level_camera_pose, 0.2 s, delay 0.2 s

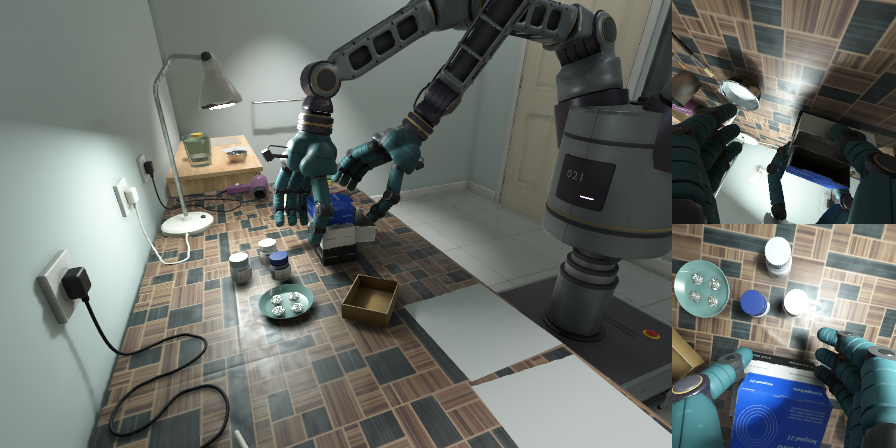R -99 362 780, -18 98 -11, -50 1 87, 107, tips 0 -69 232, 37 66 234, 0 67 234, -37 67 234. L 52 344 929, -64 77 2, 36 31 -88, 155, tips 0 94 231, 37 -89 235, 0 -89 234, -37 -89 235. Camera 453, -2 42 91, 100 4 0
R475591445482598489450501587107t500500500i500500500m500500500r500500500 L513586482436577502536531412155t500500500i500500500m500500500r500500500

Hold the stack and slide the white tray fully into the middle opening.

R477592446483598489449500586108t500499500i500501500 L511585481434575503531531410152t500497501
